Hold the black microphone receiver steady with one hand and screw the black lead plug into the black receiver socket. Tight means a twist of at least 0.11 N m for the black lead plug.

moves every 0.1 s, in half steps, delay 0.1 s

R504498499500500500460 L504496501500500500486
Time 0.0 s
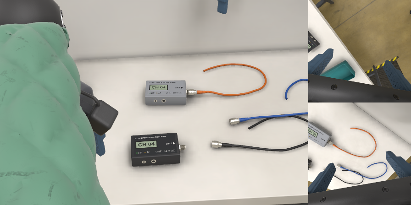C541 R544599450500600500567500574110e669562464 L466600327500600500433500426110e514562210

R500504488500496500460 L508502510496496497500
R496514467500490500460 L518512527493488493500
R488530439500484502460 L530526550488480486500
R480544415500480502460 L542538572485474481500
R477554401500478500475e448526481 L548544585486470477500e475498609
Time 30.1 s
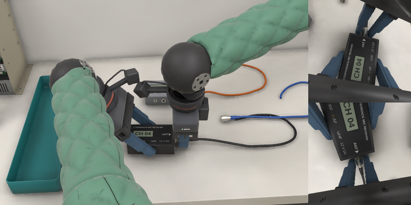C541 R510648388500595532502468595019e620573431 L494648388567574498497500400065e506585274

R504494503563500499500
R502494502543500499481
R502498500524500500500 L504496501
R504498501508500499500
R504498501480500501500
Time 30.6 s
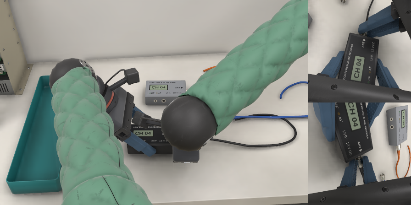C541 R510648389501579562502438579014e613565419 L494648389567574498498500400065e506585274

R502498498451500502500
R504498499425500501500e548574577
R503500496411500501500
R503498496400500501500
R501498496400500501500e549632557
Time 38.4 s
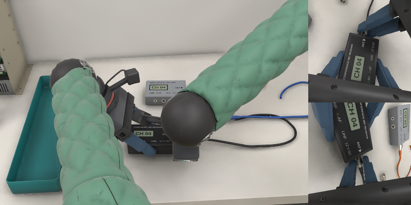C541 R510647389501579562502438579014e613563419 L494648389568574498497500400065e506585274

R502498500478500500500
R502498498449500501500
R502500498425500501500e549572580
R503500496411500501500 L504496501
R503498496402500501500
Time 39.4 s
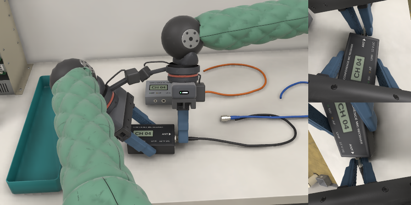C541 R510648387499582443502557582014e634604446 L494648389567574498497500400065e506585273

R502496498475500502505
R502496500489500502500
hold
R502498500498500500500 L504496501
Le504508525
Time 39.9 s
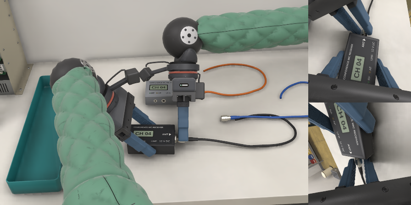C541 R510647388498578437501563578019e636610446 L494648389567574498497500400065e506585273

hold
hold
hold
hold
R504496499526500500500
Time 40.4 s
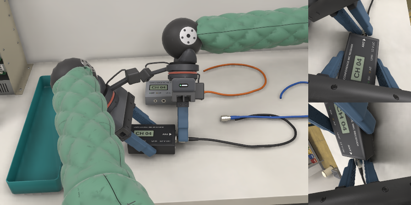C541 R510648388499577437501563577019e636609446 L494648389567574498497500400065e506585274

R506496499553500499500
R506496501577500499500e456392474
R504496503589500499500 L502496498
R502492502600500499500
R501494504600500499500e427386414
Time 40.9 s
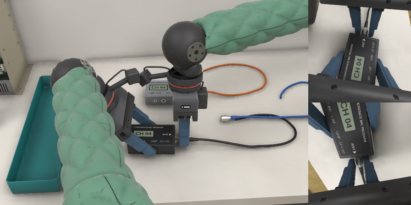C541 R510648388500600508502492600019e627582439 L494648388567574498497500400065e506585273

R503494505593500500500 L502496500500498500500
R504492503581500500500
R504494501563500499500
R502494500545500500481 L504496503
R504496503525500498500
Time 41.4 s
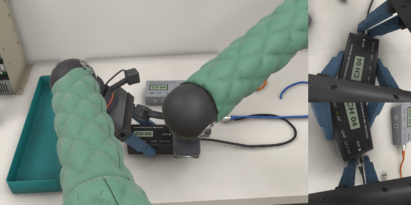C541 R510647389500581559502441581019e614564420 L494648389567574498498500400065e506585274

R504496501508500499500
R504498501480500501500e504524515
R502500498451500502500
R502500498425500501500
R503500496409500500500e556602587
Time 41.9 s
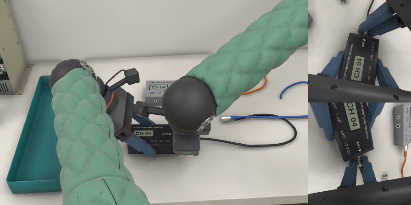C541 R510647388500596528502472596014e619569429 L494648389567574499499500400065e506585273

R503500496400500501500
R501500494400502501500 L502496498
R501500494406502502500e538640539 L502496498
R501498496416500502500
R501498496437500503500
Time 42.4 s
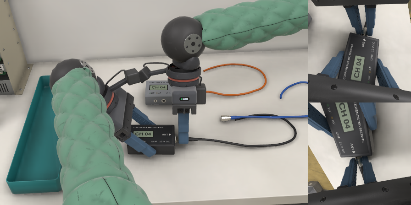C541 R510647388499590456502544590014e633599445 L494648389567574498498500400065e506585273

R503498496457500503510
R503498496475500502505
R502498498492500501500
R504498501520500499500
R504496501549500498500e472428485
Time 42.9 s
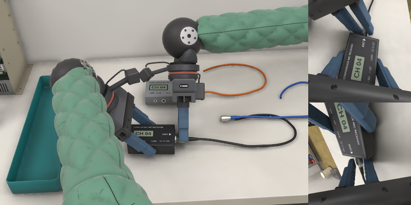C541 R510648388499582442502558582019e635607446 L494648389567574498497500400065e506585273

R504494501575500499500
R504494503591500500500
R502496502600500499500e433376432
R501496504600500499500 L504496501
R501494504593500500500
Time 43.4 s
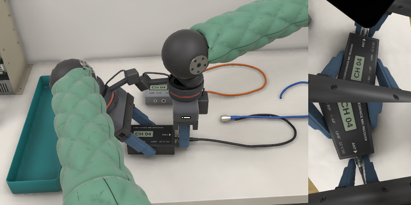C541 R510648388500597524502476597019e623575435 L494648388567574498497500400065e506585273

R504492503581500500500e431434403
R504494503563500499500
R504494501543500499481
R504496501524500500500
R502496500508500499500 L502498500
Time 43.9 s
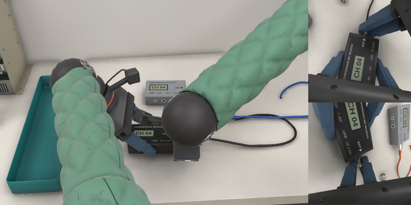C541 R510647389500578562502438578014e613562418 L494648389567574498498500400065e506585274

R502496500480500501500 L502496500
R502498498451500502500
R502500498425500501500e545576579
R503500496409500500500
R501500494400500501500
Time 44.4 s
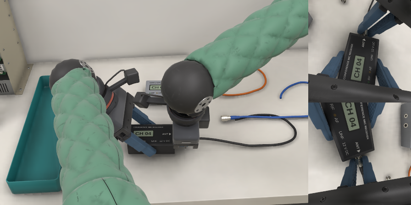C541 R510648388501598519502481598014e623574434 L494648389567574499499500400065e506585273

R501498494400500503500e550636563 L502496498
R501496494408500502500 Le504508521
R501496494418500502500
R501496496439502502500
R503498496455502502510
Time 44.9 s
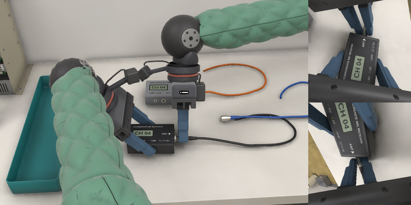C541 R510648388499585447502553585014e634602446 L494648389567575499498500400065e506585273

R502496498475500502505 L504496499
R502498498494500501500
R502498498522500500500
R504496501549500498500
R504494501573500498500
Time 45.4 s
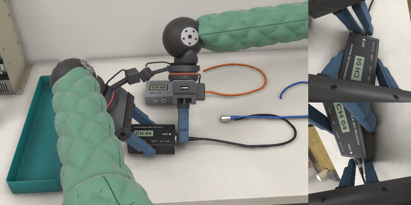C541 R510648388499590457502543590019e634601445 L494648389567574498497500400065e506585273

R504496503589500499500
R502496502600500499500e433374432
R501494504602500499500 Le504510525
R503492505596500498500
R503492505581500500500
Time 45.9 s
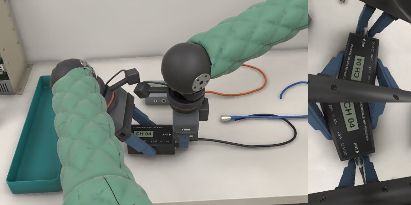C541 R510647388500595532502468595019e620569430 L494648388567574498497500400065e506584273

R504496503563500499500
R504496501543500499481
R504494501524500500500
R504498501508500499500 L504496503
R502496500480500501500e506522515
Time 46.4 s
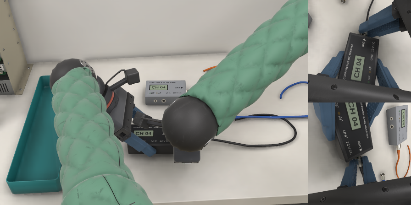C541 R510647389501580561502439580014e613563418 L494648389567574498498500400065e506584274

R502498498451500500500
R502498498427500502500
R501500496410500503500
R501500496402500501500e557620579
R501498494400500501500 L504496499
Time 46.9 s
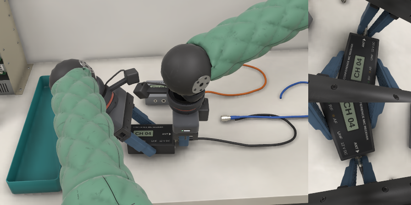C541 R510648388500600493502507600014e626580438 L494648389567574499499500400065e506585273

R499496494408500502500
R501496494418502502500 L503496496
R501496496437502503500
R501496496455500502510
R502496498475500502505e495538491 L504496499
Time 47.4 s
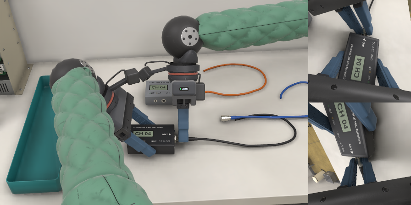C541 R510647388499581441501559581014e635607446 L494648389567575499498500400065e506585273

R502496498490502500500
hold
R502498500498500500500
L502496500
hold
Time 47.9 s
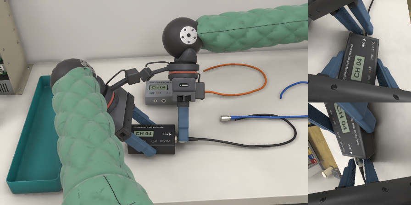C541 R510647388499578437502563577019e636608446 L494648389567574498497500400065e506585273

hold
hold
R504498501526500500500
R504498501553500501500
R504496499577500499500
R504496503591500500500
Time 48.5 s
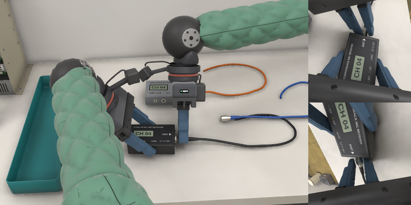C541 R510648388499593464502536593019e632595445 L494648389567574498497500400065e506585273

R502494502600498499500e431372429
R503494505602500497500 L502496498
R503494505594500498500
R504494503581500500500
R504494503563500499500e442462415
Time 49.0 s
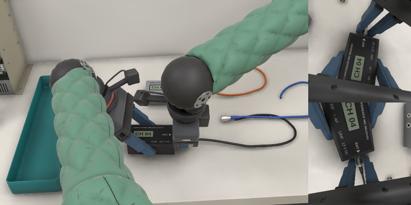C541 R510648389500590544502456590019e617566426 L494648388567574498497500400065e506585274

R504494501545500500481 L504496503
R502494500526500500500
R502498500506500499500
R502498500478500500500
R502498500451500502500
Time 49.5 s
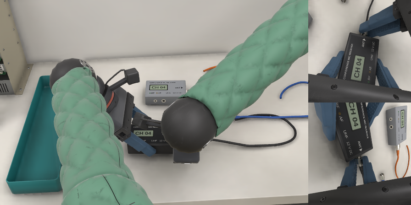C541 R510647389501582558501442582014e614563420 L494648389567574499498500400065e506585274

R502500498425500501500e545572579
R503500496409500500500
R501500494400500501500
R501500494400500503500 L504496499
R501498496406500502500e538636541
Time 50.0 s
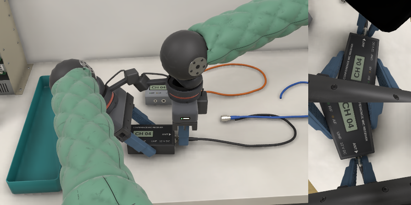C541 R510647388500599484501516599014e629586442 L494648388567574499498500400065e506585273

R501498496418502502500
R501498496441502502500
R501498496457502503510 L504496499
R500498498475500502505
R500498498492500501500
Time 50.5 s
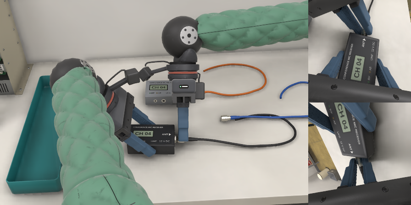C541 R510647388499579439501561579023e635607446 L494648389567574498497500400065e506585273

R502498498520500499500
R506496501549500500500 L502496498
R506494501575500501500
R504496503589500499500e443374452
R502496502598500499500
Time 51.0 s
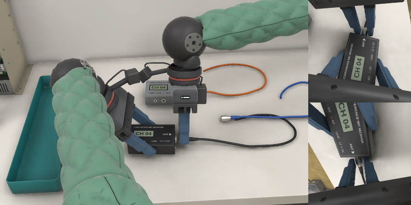C541 R510648388500599490502510599019e630587442 L494648388567574498497500400065e506585273

R501494504602500499500
R501494504593500500500
R502492502582500498500e428432398
R504494503563500499500
R504494501545500500481
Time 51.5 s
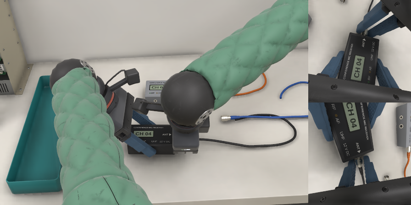C541 R510647389500584554501446584019e615562421 L494648389567574498497500400065e506585274

R504498501524500500500
R502496500506500499500 L504496501
R502498500480500501500
R502498498451500502500
R502500498425500501500 L504496501
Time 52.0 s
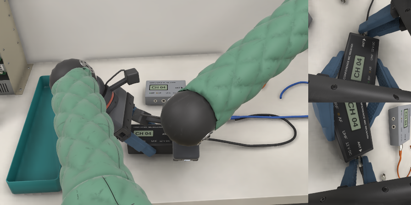C541 R510647389501587549501451587014e616564423 L494648389567574499498500400065e506585274

R503500496409500500500e556602589
R501500496400500501500
R501498494398500503500 L502496498
R499496494406502504500e541638544
R501496496420502503500
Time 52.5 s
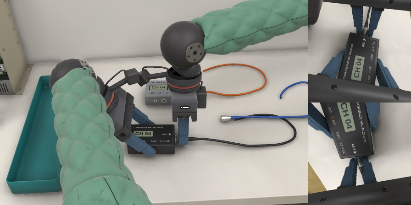C541 R510648388499595468501532595014e631592444 L494648389567574499498500400065e506585273

R501496496439500502500
R501496496457500501510
R500496498475502502505
R502496498492500501500
R504498501520500499500
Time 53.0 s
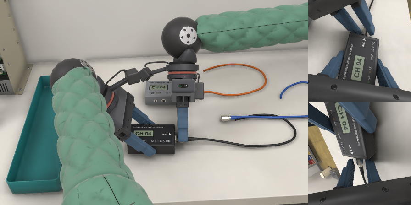C541 R510647388499579439501561579019e635607446 L494648389567574498497500400065e506585273

R504498501549500500500e474428485
R504494501573500500500 L502496498
R504494503589500499500
R502496500598500499500
R503496505600500499500e424386410
